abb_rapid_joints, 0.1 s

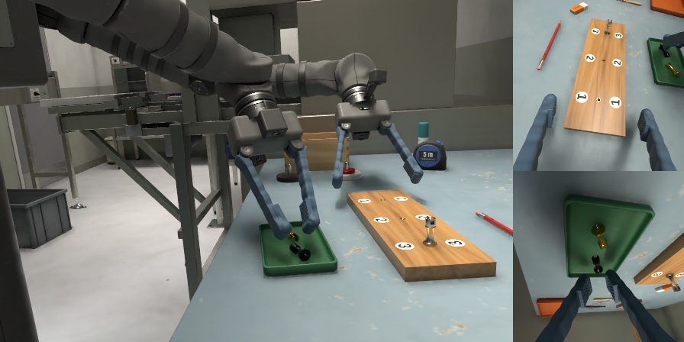R joints 83 -13 -119 56 -147 103 94, 635 17 828, 43 -48 -77, 74 67 0, 22. L joints 52 27 -28 44 -125 91 -104, 714 265 829, 26 -66 -71, -93 -36 0, 124. Camera 778 -446 1009, -37 90 -22, 93 37 -7
T_ROB_R: MoveAbsJ [83.2,-13.0,-118.6,55.7,-147.4,102.9,93.7], vmax, fine, tool0;
T_ROB_R: g_MoveTo 22.4;
T_ROB_L: MoveAbsJ [51.8,27.2,-27.9,43.9,-125.5,91.3,-103.5], vmax, fine, tool0;
T_ROB_L: g_MoveTo 124.0;

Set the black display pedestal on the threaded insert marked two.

T_ROB_R: MoveAbsJ [82.8,-13.6,-118.9,54.7,-147.3,102.7,93.7], vmax, fine, tool0;
T_ROB_L: MoveAbsJ [51.8,27.2,-27.9,44.0,-125.5,91.3,-103.5], vmax, fine, tool0;
